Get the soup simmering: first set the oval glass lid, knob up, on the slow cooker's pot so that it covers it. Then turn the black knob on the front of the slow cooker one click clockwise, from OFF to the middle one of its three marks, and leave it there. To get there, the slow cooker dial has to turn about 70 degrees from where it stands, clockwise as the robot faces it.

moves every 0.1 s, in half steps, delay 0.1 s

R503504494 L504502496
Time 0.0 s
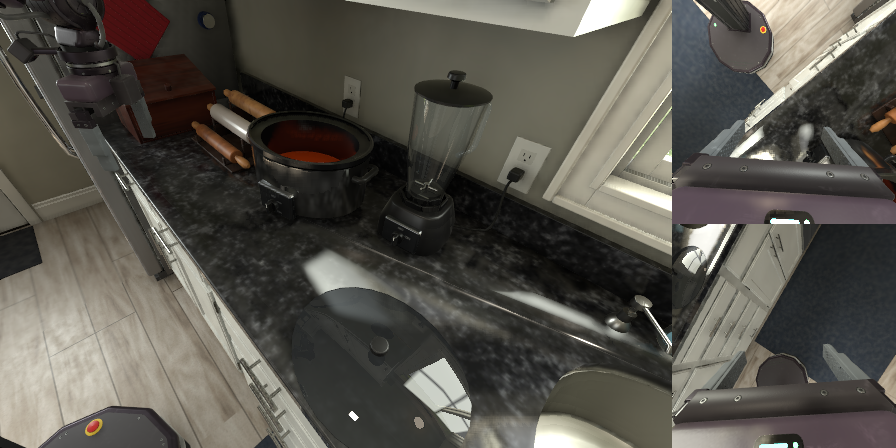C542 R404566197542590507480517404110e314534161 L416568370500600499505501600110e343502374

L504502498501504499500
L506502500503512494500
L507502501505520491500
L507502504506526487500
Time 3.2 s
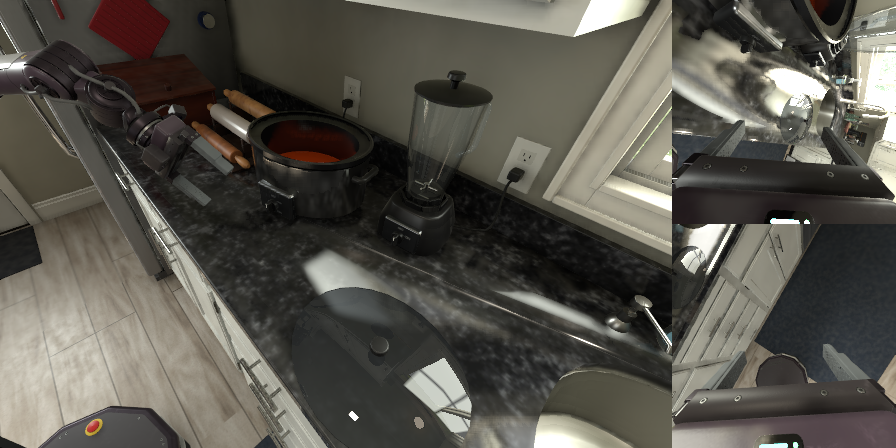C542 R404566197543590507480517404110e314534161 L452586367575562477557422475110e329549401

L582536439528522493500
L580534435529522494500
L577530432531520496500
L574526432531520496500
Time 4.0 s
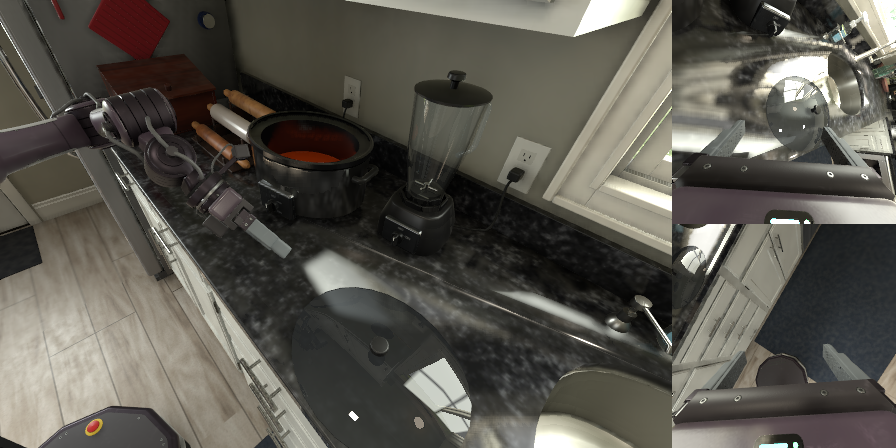C542 R404566197543590507480517404110e314534161 L483598339573566481535441427110e383571402

L556516438533518500500
L553514440533518500500
L551512441530520500500
L549510439531520501500
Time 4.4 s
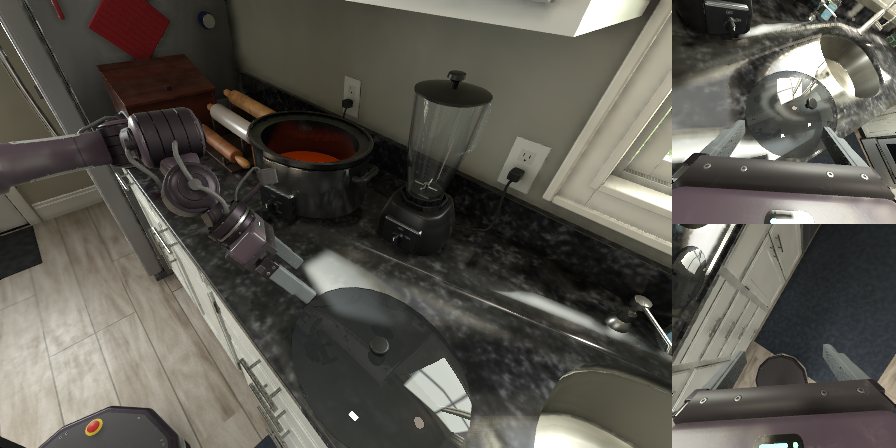C542 R405566197543590507480517404110e314534161 L495601326570570487522461411110e403575389

L548510441531520501500
L548510441531520501500e541474454
L544508445528518501500e534468456
L541504448527516503500e533472457
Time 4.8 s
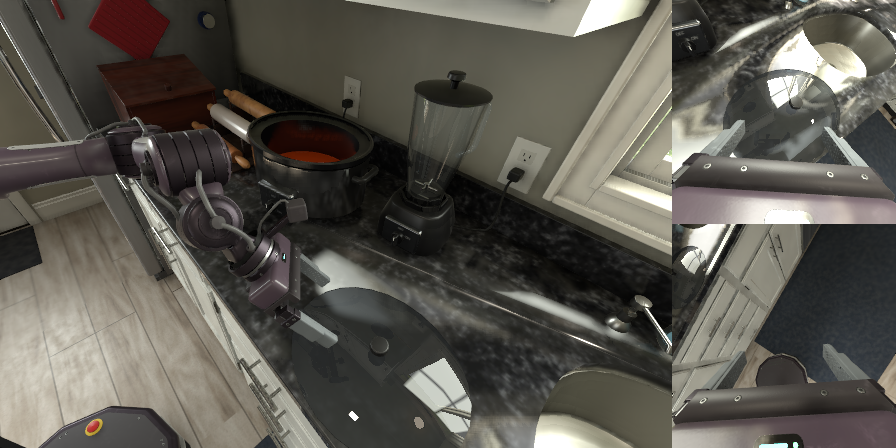C542 R404566197543590507480517404110e314534161 L505603314568573494508484402110e417572375

L532506459523514502500
L524504470516510501500
L515504484508506500500
L507502493
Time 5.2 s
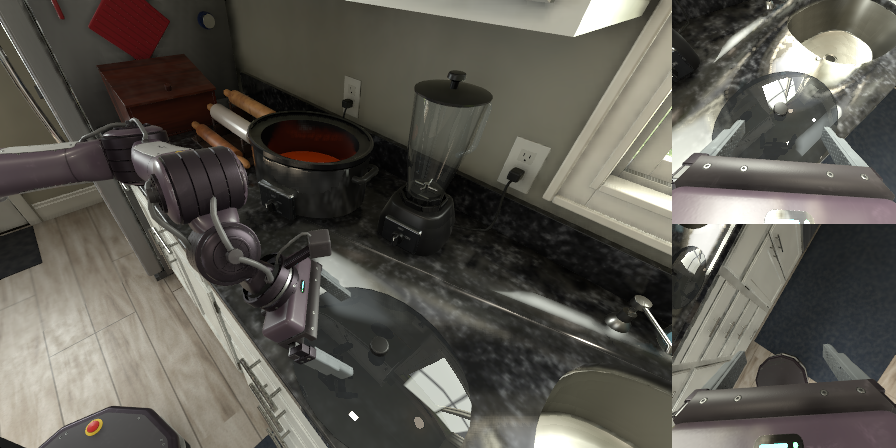C542 R404566197543590507480517404110e314534161 L511603306567574499499499400110e424567363

hold
hold
hold
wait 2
L507506495
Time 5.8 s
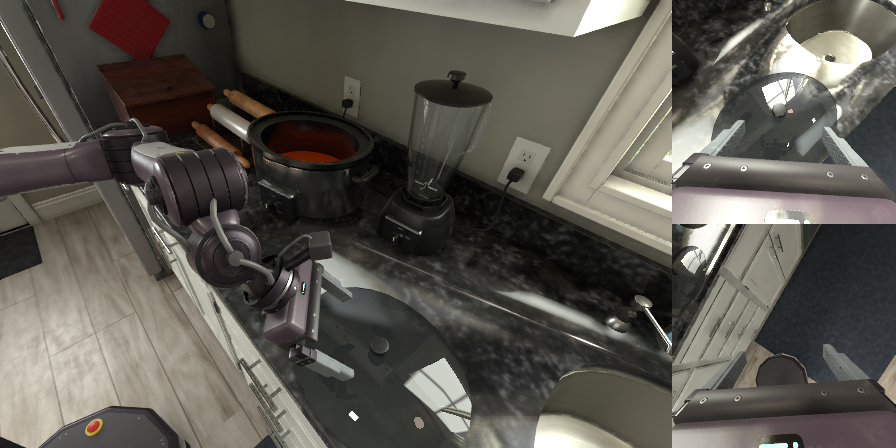C542 R404566197543590507480517404110e314534161 L511603306567574499498500400110e424567363

L508506494
hold
hold
hold
L516518503501498501460
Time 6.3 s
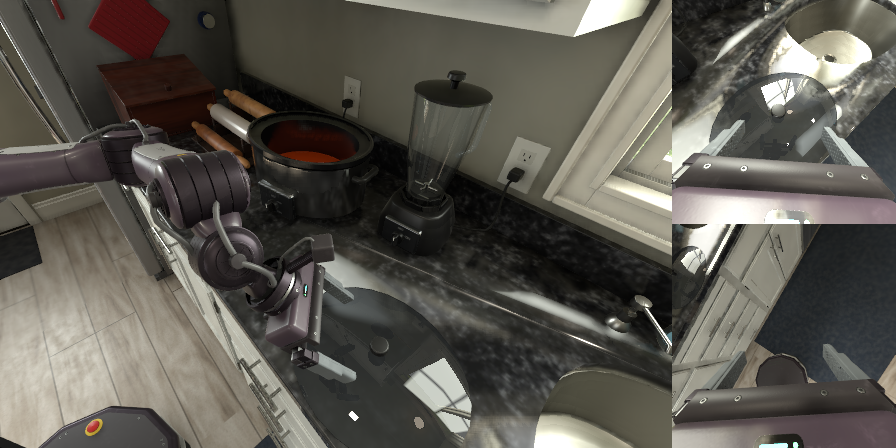C542 R404566197543590507480517404110e314534161 L512604305567574499498500400110e424567362

L530532505501494501500
L543546506501492501500
L548550506500492500500
L544548505
